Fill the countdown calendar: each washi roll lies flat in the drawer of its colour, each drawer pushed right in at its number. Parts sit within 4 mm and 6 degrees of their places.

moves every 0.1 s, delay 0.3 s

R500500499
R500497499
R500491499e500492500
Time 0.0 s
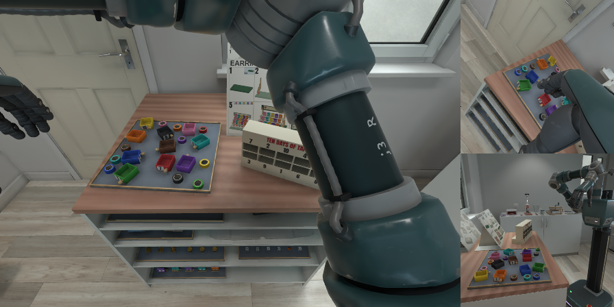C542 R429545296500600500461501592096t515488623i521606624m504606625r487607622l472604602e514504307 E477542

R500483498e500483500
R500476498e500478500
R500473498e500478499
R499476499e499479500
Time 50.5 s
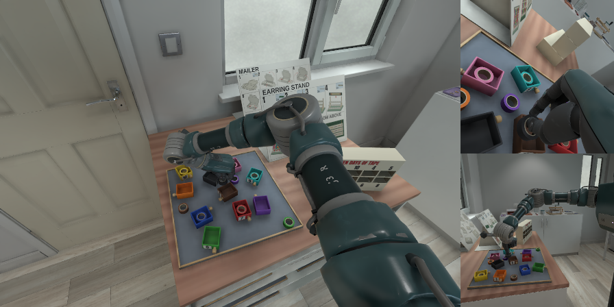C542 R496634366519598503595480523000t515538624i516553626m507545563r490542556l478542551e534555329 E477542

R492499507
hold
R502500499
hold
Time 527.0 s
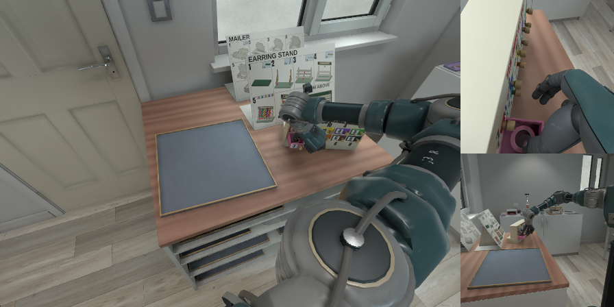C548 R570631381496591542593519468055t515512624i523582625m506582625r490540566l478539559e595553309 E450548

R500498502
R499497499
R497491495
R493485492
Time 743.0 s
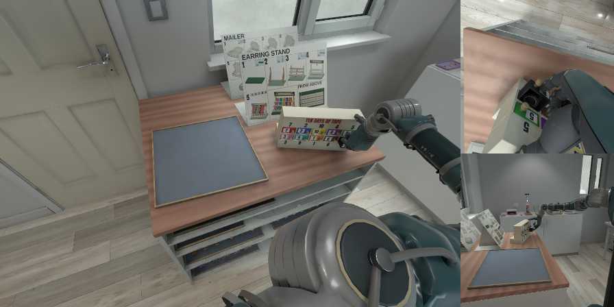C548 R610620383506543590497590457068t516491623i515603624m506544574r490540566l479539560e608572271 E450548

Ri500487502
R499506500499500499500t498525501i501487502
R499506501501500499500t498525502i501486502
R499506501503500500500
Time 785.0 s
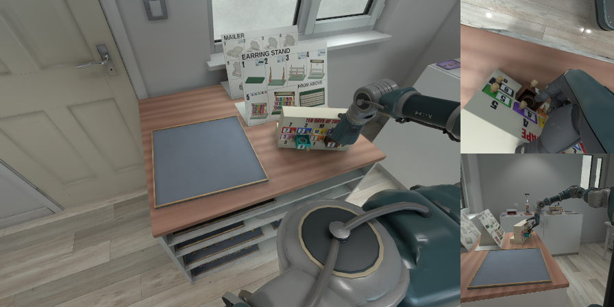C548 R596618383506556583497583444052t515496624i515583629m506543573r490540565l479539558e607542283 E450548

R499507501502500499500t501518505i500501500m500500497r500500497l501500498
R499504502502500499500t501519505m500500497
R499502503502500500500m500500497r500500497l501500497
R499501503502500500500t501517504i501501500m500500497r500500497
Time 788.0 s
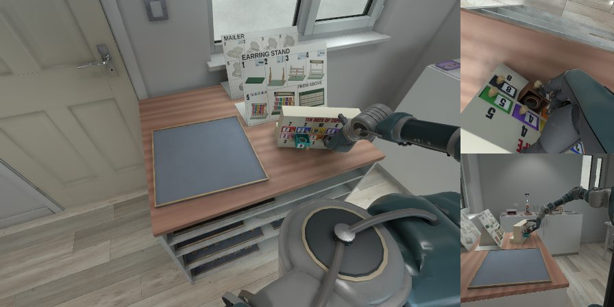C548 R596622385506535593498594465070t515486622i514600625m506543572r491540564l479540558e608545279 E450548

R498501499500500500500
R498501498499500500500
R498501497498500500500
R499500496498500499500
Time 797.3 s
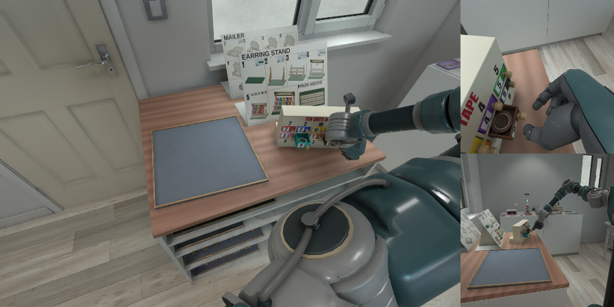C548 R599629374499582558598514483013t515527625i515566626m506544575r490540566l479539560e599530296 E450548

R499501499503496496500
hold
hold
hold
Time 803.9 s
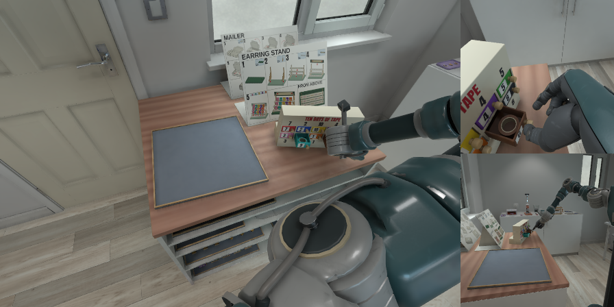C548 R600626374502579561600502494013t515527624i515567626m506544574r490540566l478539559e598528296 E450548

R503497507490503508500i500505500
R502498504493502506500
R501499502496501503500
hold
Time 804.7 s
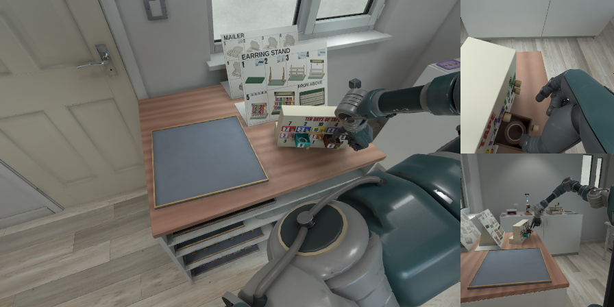C548 R603625378489591540597519484036t515512624i515582626m506544574r490540566l478539559e597527297 E450548

R500503501
R501508505
R502512507
R503513506
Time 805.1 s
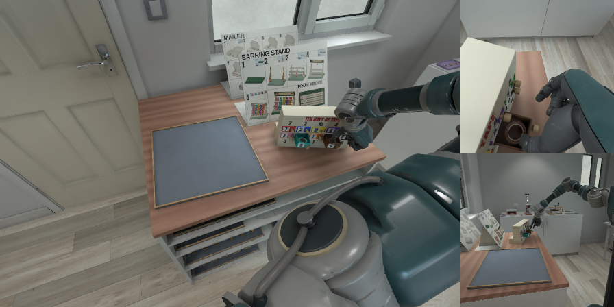C548 R603625378489591540597519483036t515512624i515582626m506544574r490540566l478539559e597527297 E450548

R504512504
R504511503
R502508503
R502504504
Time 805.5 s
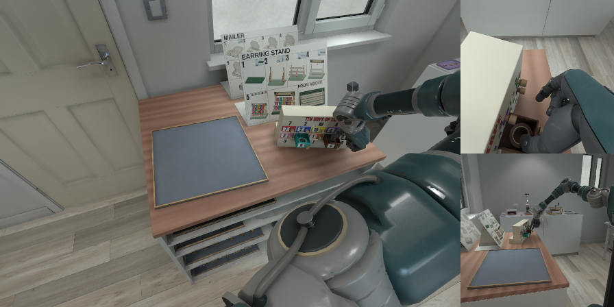C548 R604629380489591540597519483036t515512624i515582626m506544574r490540566l478539559e596529301 E450548

R501501505
R500500505
R500499504
hold
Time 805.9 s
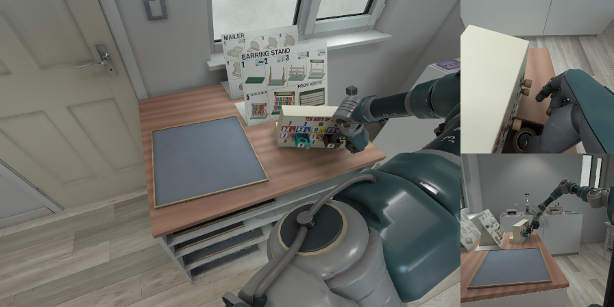C548 R605633382489591540597519483036t515512624i515582626m506544574r490540566l478539559e595531303 E450548

R498495499
R495488495
R493483492500502501500
R492481491499505502500
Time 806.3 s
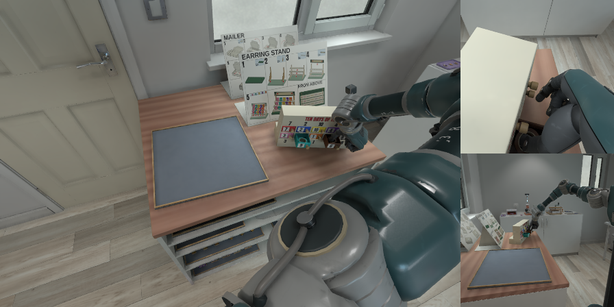C548 R606633384489591540597519483036t515512624i515582626m506544574r490540566l478539559e595532304 E450548

R491481492499509503500e503498494
R491482493498513503500e502501497
R492485495498514504500
R494489497498511503500
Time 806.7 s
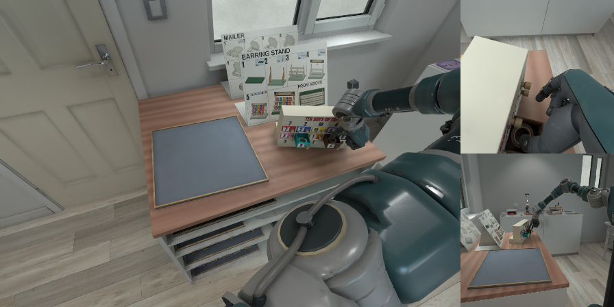C548 R604627382489591540596520480036t515512624i515582626m506544574r490540566l478539559e596529301 E450548

R496493498499506502500
hold
hold
hold
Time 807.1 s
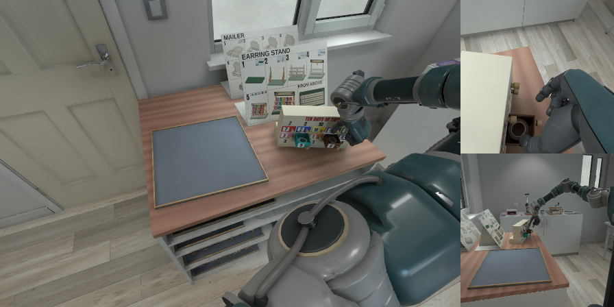C548 R601621380492592539590523463036t515512624i515582626m506544574r490540566l478539559e596529300 E450548

Re502506500
Re505512498
Re508518495
R499500499e508520495
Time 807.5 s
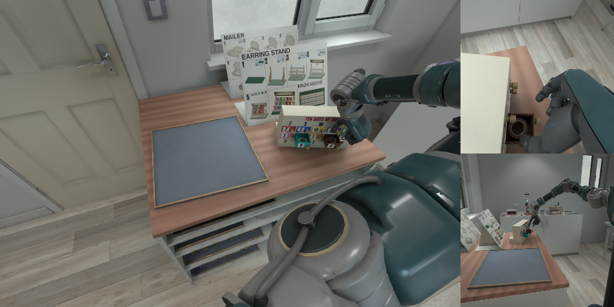C548 R600620380492592539589524461036t515512624i515582626m506544574r490540566l478539559e596528300 E450548

Re507520496
R499500499e506518496
Re505518497
hold
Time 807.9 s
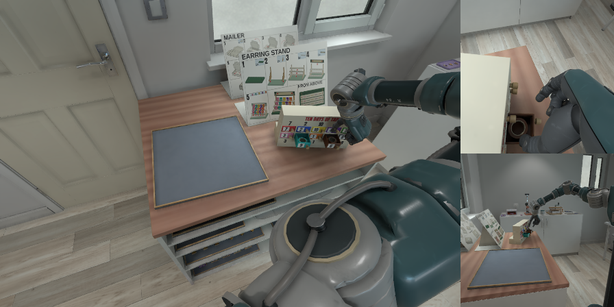C548 R600620380492592539589524461036t515512624i515582626m506544574r490540566l478539559e599534298 E450548

hold
R499497497500503502500t500499500
R500495496500506504500t500494500i500506500
R501491494500510506500t500488500i500511500
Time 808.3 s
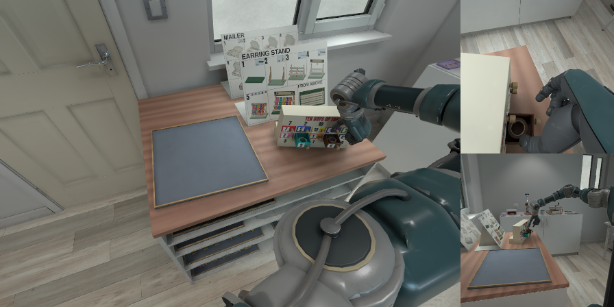C548 R600620380492592539589524461036t515512624i515582626m506544574r490540566l478539559e602540295 E450548

R501489492501514508500t500484500i500516500e504506493
R502487491501516510500t500486500i500513499
R502487490502516510500
R501487491502516510500
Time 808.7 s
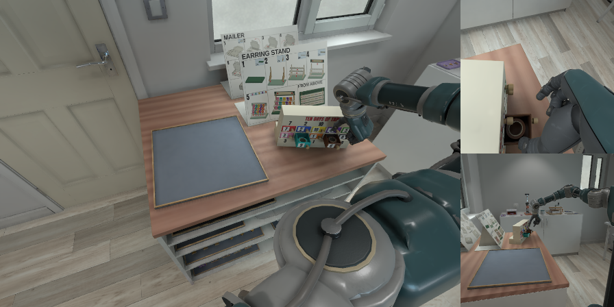C548 R601618378491591540584528454045t515506624i515588626m506544574r490540566l478539559e602540294 E450548

R499487493503516510500i500501500
R498489496504516509500
R496491499504515509500
R495495503504515508500
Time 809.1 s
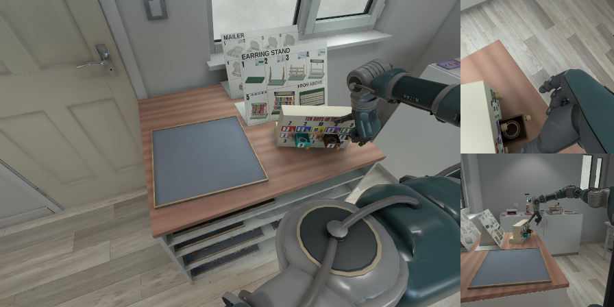C548 R602613375488589545567541437065t515492624i515601625m506544574r490540566l478539559e604542290 E450548

R494499506505516508500e500509503
R493503508506516508500e500512504
R493505509507516507500
R492507509507516507500
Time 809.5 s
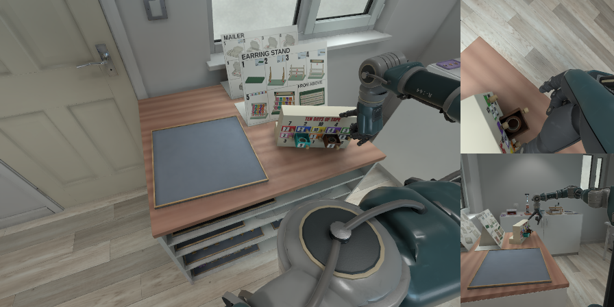C548 R601609375488584553545552427065t515492624i515601625m506544574r490540566l478539559e605543288 E450548

R492507509507516506500
R493508509507516506500
R494508508507515505500
R495505506506512504500
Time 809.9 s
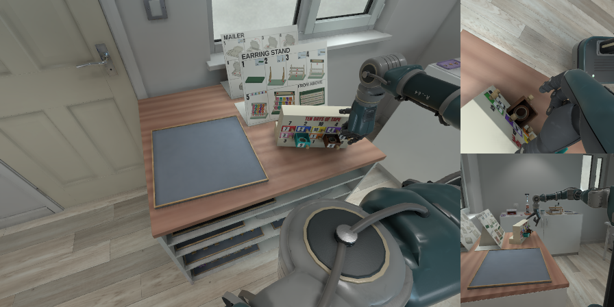C548 R598611379493578563521563425065t515492624i515601625m506544574r490540566l478539559e605546288 E450548

R496503504504507502500
R497501502502503501500
R498500500
hold
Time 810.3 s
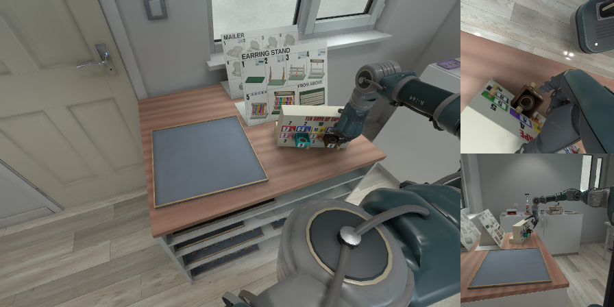C548 R597614383502571570500570429065t515492624i515601625m506544574r490540566l478539559e605548288 E450548

R499500499500500500500
hold
R499503500501500500500e500507501
R499507500502500500500e500506501
R499510499503500500500e501505498
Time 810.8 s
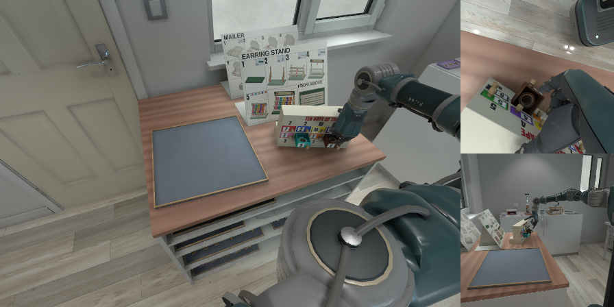C548 R596614384503570572497572430065t515492624i515601625m506544574r490540566l478539559e605549288 E450548

R499512498504500499500
R499513498504500499500
R499514498504500500500
R499512499503500500500t500509503
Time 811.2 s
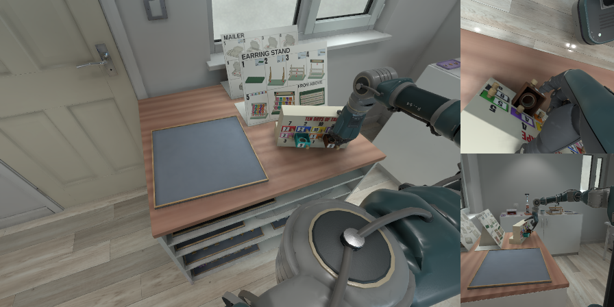C548 R596617384503568573497573432067t515491624i515601625m506544574r490540566l478539559e606551287 E450548

R499510500502500500500t500514504
R499506500502500500500t500518506
R499502501503500499500t501523507
R500500502502500499500t501525507
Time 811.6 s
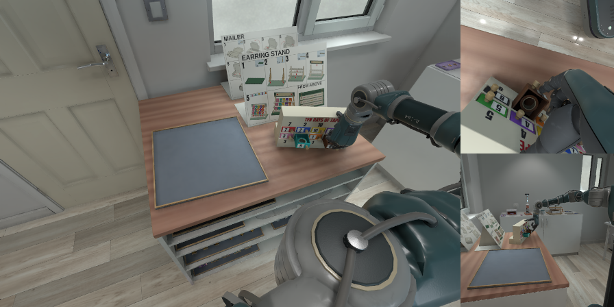C548 R596622384503562578497578438078t515480620i515601625m506544574r490540566l478539559e607552285 E450548

R500500501501500500500t501526507
R499501501501500500500t500526506
R499502501502500499500t501527506i500496502
R499502501t501527505i500494502
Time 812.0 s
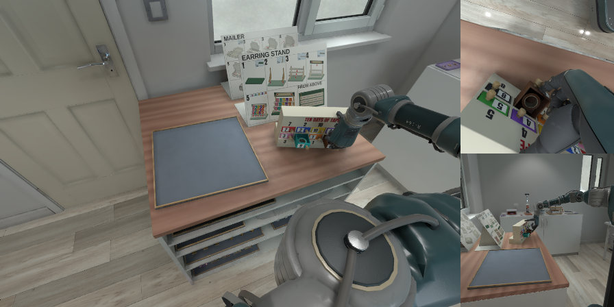C548 R597622385504557582498582443077t515482621i515603624m506544574r490540566l478539559e607553284 E450548

Rt501527505i501492503
Rt501528505i501491503
Rt501528505i501491503
Rt501529505i501491503
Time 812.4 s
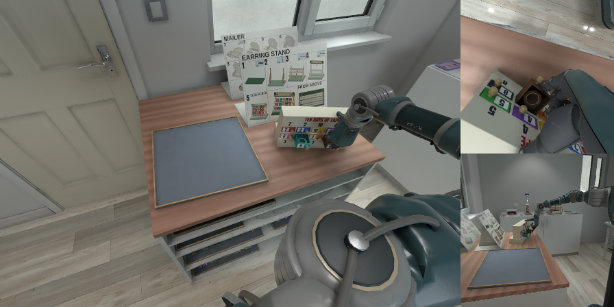C548 R597621386504554584498584446073t515487623i514606623m506544574r490540566l478539559e608553283 E450548

Rt501529504i501491503
Rt500530504
Rt500530504i500491503
Rt500531504
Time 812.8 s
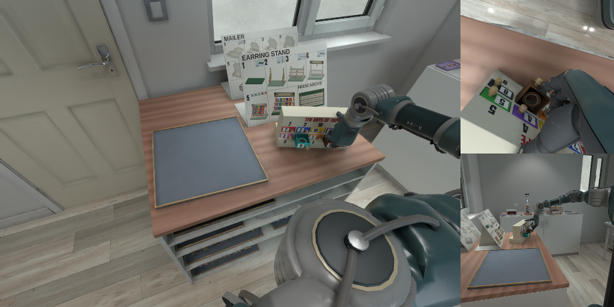C548 R597620386504554584498584446071t515488623i515604624m506544574r490540566l478539559e608553283 E450548

Ri500491502
hold
R500505500500500500500t500531504
R499506501502500500500t501532504i501496501
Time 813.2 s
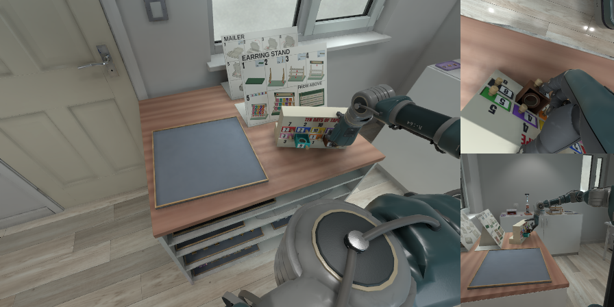C548 R597620386504554584498584446068t515489623i515601625m506544574r490540566l478539559e608553283 E450548

R499506501503500500500t501532504
R499506502503500499500
R500505501502500499500t500532504i500497501
Ri500497500
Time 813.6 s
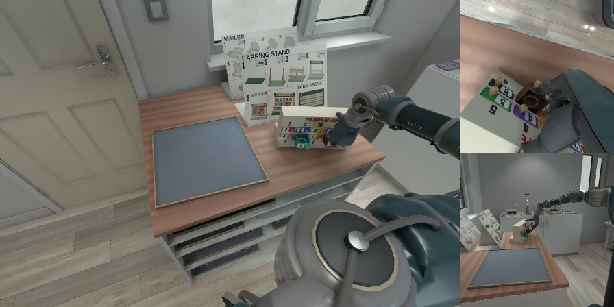C548 R597620386504553585498585447067t515489623i515599626m506544574r490540566l478539559e608553283 E450548

Ri500497500
Ri500497500
R499506500i500499499
R499506500500500500500i501500499
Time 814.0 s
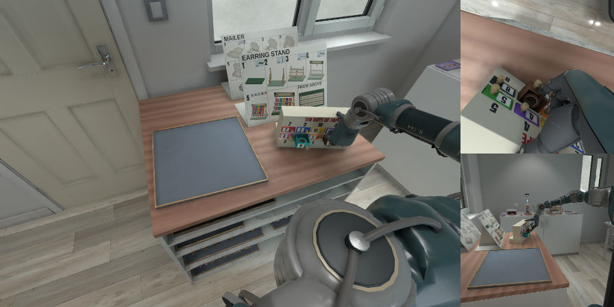C548 R597620387504550587498587450066t515491624i515600626m506544574r490540566l478539559e608553282 E450548

R499505501501500500500i501501499
R499505501501500499500t501531503i501502498
R499505501502500499500i500503498
hold
hold
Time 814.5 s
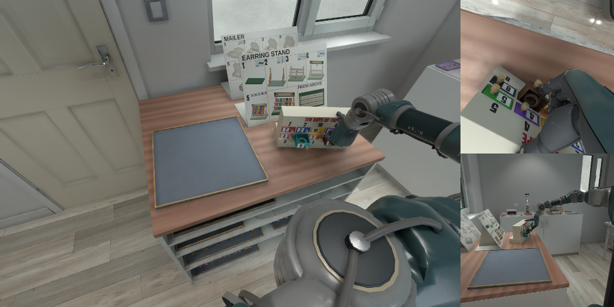C548 R597620387504548587498587452066t515491624i515600625m506544574r490540566l478539559e608554281 E450548

Rt500529503i500497502
Rt500528503i500496502
Ri500495502
Rt500527503i500494502
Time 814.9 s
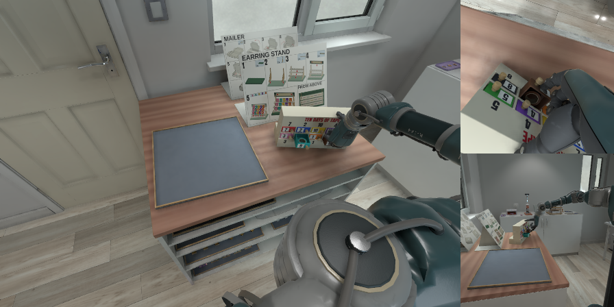C548 R597620388504546589498589455067t515493624i515605623m506544574r490540566l478539559e608554281 E450548

R500503500494500500500e499502508
R500500500490500500500t500527503i501494502
R499492501488500500500i500494502
R499486503488500500500t501525503i500496501
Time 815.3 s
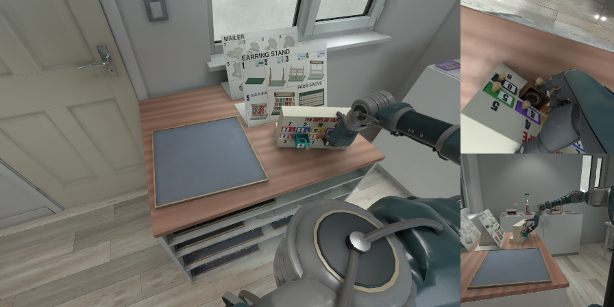C548 R597620388504546589498589454067t515492624i515605624m506544574r490540566l478539559e608554281 E450548

R499486502490500500500i499500500
R498489500492500500500t501503500i500500499
R498494498t501493499i500498500
R498498498t500493499i500493501m500500499r500501499l501500499
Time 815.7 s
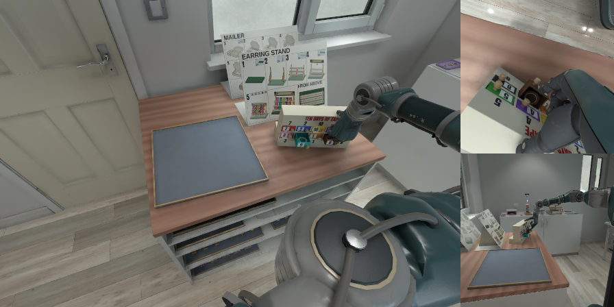C548 R597615388504557582498582443053t514503626i515598626m506544574r490540566l478539559e607551285 E450548

R499500497500500500500t500498499i500492501m500500498r500501498l501500498
R499501498t500502500i500493501m500500497r500500498
R499502498t500495498i500503499m500500501r500500501l500500501
R498502498501500500500t500496499i500502499
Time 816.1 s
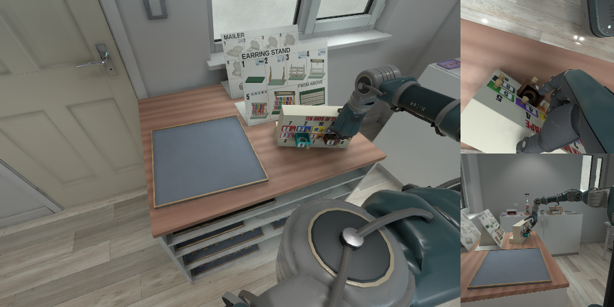C548 R596613387504562578498578438052t515503626i515596626m506544574r490540565l479539559e606549286 E450548

R499502498t500496499i500502499
R499501498t500497500i500503500m500500501
Rt500496500i500505500
hold
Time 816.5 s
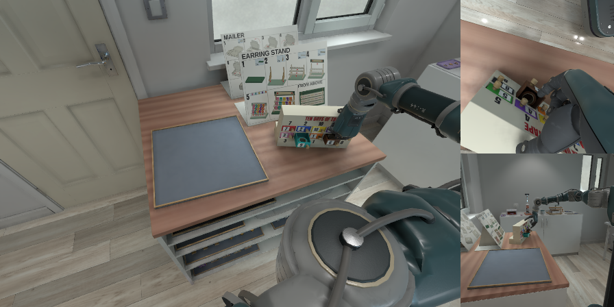C548 R596614386504562579498579438053t515500625i515593626m506544573r490540565l479539559e606549285 E450548

Rt500499499
hold
hold
hold
hold
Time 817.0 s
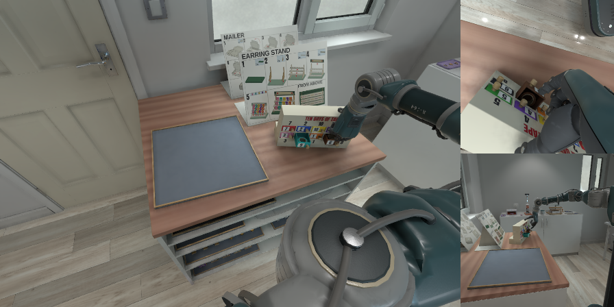C548 R596614386504561579498579439060t515496625i515597626m506544574r490541566l479539559e607549285 E450548

R498500499
hold
hold
hold
R499504500501500500500
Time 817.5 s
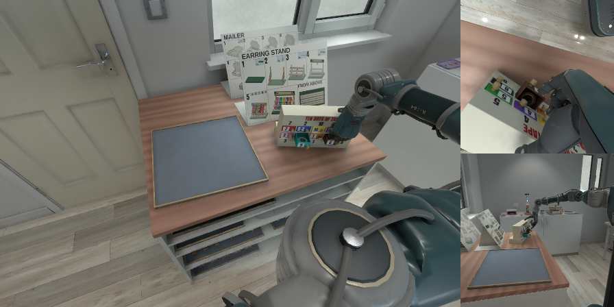C548 R596614386504561579498579439060t515496624i515597626m506544574r490541566l479539559e607549285 E450548

R499508500502500500500
R499511500503500499500
R499511499504500499500e501508498
R499513498504500500500
R499514498504500500500
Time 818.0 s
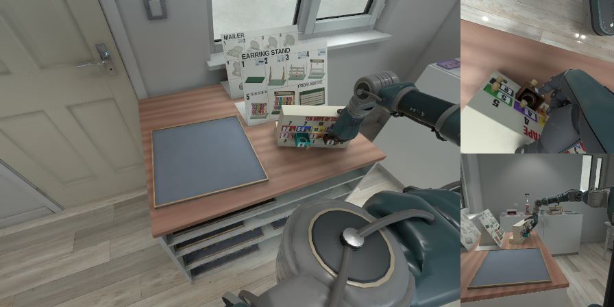C548 R596616386504560580498580440060t515496624i515597626m506544574r490541566l479539559e607550285 E450548

R499514499503500500500t500508502
R499512499502500500500t500512503
R500508500502500500500t500516504
R500505501502500500500t500520504
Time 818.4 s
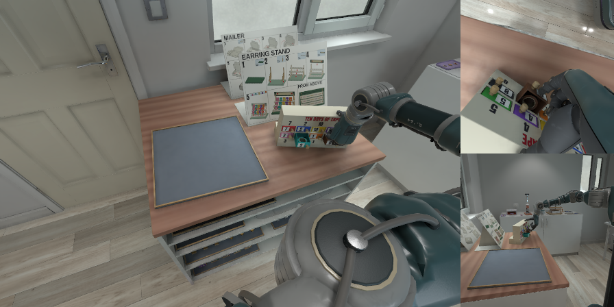C548 R597620386504554584498584446068t515488622i515597626m506544574r490541566l479539559e608552283 E450548

R499502502502500499500t500524505
R499502502501500499500t501526504
R499502502501500500500t501526503
R499503502501500500500t501527503i501495501
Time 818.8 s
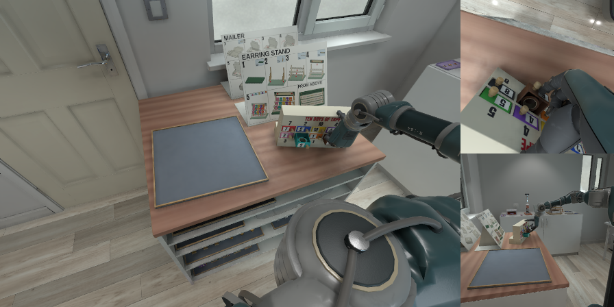C548 R597621387504549587498587452073t514484621i515598625m506544574r490541566l479539559e608553281 E450548

R499505501501500500500t501526502i501493501
Rt501526502i501490502
R500506500t500526502i501489502
Ri501489502
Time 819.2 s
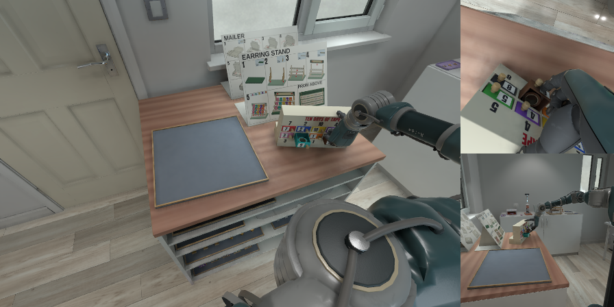C548 R597620388504545589498589455068t515491623i515604624m506544574r490541566l479539559e609553281 E450548

Ri500488502
Rt499526502
R500506501501500499500i500488503
R500506502503500499500i500487503
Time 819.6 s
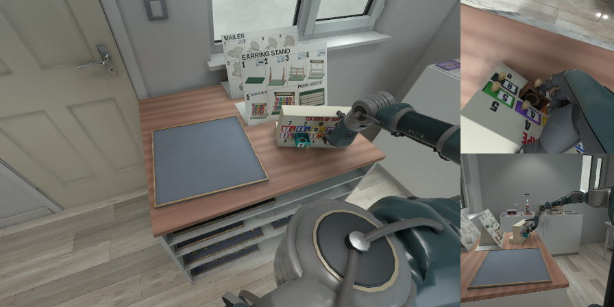C548 R597620388503544590498590456067t515491623i515602624m506544574r490541566l479539559e609554281 E450548

R499506502504500500500t500526503i501486503
R499505502503500500500i501486503
Rt500526503
Ri502487502
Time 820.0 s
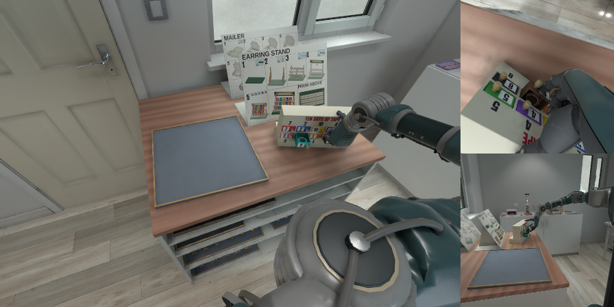C548 R597620388504542591499591458066t515491623i514600625m506544574r490541566l479539559e609554280 E450548

Rt500526503
hold
Rt500526503i501487502
R499502500496500499500
R499499500493500500500
R499494500493500500500t500525503
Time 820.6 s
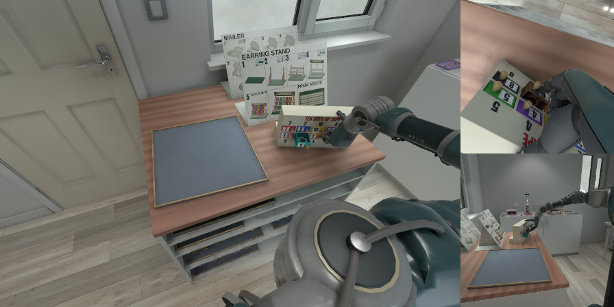C548 R597620388504539592499592461066t514490623i515598625m506544574r490541566l479539559e609554279 E450548

R499491500493500500500i501492501
R499490500493500500500i500495500
R498492499494500500500i500500499e498498508
R498496498t501512501i500508499e499501504
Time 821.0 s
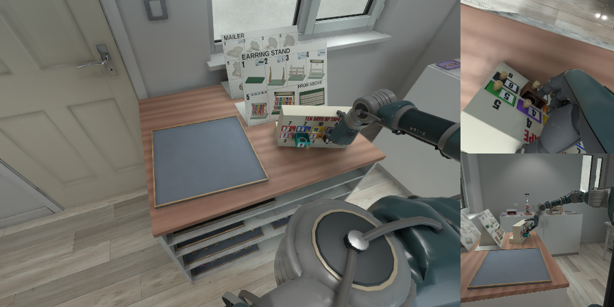C548 R597618388504546589498589454056t514496625i516591627m506544574r490541566l479539559e608553280 E450548

Rt500509500i499510499e499501504
Rt500506500
Rt500504500
R499500497t500502500i500501500
